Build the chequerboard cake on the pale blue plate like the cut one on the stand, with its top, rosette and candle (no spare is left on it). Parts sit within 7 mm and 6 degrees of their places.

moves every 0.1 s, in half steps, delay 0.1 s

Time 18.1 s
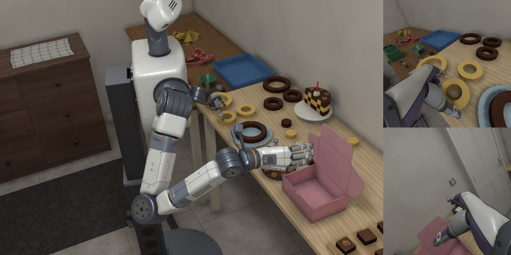C536 R555713512560528575580480443096t515488623i521606624m504606625r487607622l472604602e440755493 L508802697547588495487502401072t515512623i515394624m507456574r490460566l479461560e404744700

hold
hold
L506506500
L512514498
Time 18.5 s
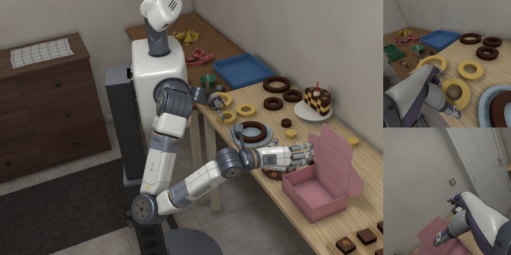C536 R555713512560528575580480443096t515488623i521606624m504606625r487607622l472604602e440755493 L508802697547588496487502401072t515512623i515394624m507456574r490460566l479461560e404744700

L516524497
L514532498
L510532498
L504524500
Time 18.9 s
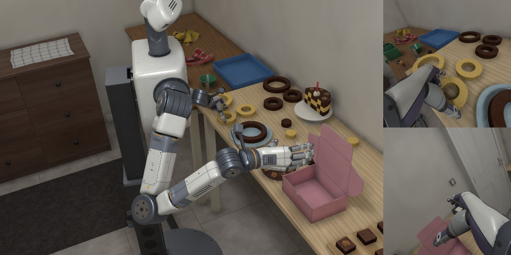C536 R555713512560528575580480443096t515488623i521606624m504606625r487607622l472604602e440755493 L511808696547588496487502401072t515512623i515394624m507456574r490460566l479461560e407749697

L500512500
hold
hold
hold
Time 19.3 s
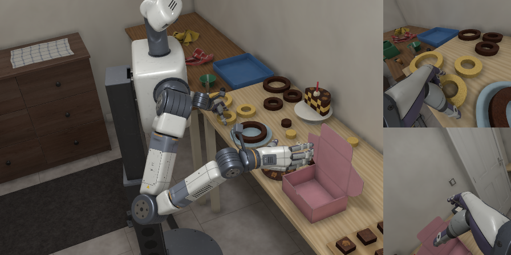C536 R555713512560528575580480443096t515488623i521606624m504606625r487607622l472604602e440755493 L511810696547588496487502401072t515512623i515394624m507456574r490460566l479461560e407749696

Lt500491501i500505501
hold
Lt500492501i500505501
Lt500496501i500508502m500500499
Lt500492502i500513503m500500497r500500497l500500498
Lt500490502i500514503l501500497
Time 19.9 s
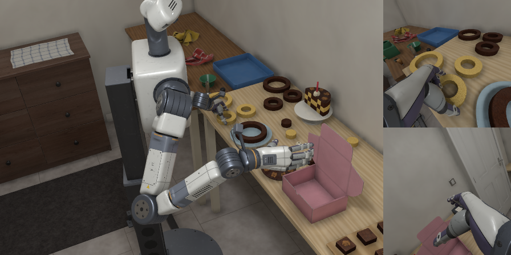C536 R555713512560528575580480443096t515488623i521606624m504606625r487607622l472604602e440755493 L511810696547588496487502401065t515506624i515397624m507456574r490460566l479461560e407749696

L500494500t500487502m500500497r500500497e504496508
L502480500m500500497r500500497l501499497
L506460494m500500497r500500497
L513442484m500500497r500500497l500500498
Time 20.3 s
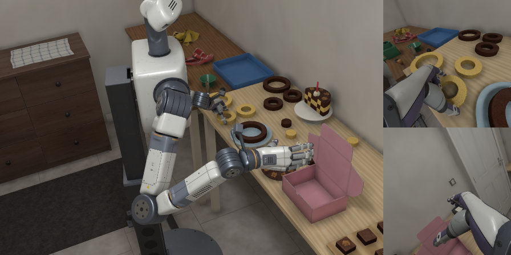C536 R555713512560528575580480443096t515488623i521606624m504606625r487607622l472604602e440755493 L511807696547588496487502401062t515506624i515401625m507456570r490460562l479460556e408748698

L527436465m500500497r500500497l500500498e526518499
L540442447e545540484
L552458432m500500497r500499497l500499498e561558464
L557476426e570564450
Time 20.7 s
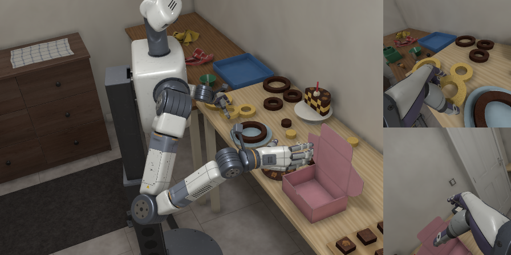C536 R555713512561528575580480443096t515488623i521606624m504606625r487607622l472604602e440755493 L516796690547588496487502401060t515504624i515402626m507456567r490460559l479460554e413752697

L559492422498500500500m500500497l500499498e574560443
L559506422e574554437
L557516426t501491501m500499498r499499499l500499499e568544440
L552522432e560534444
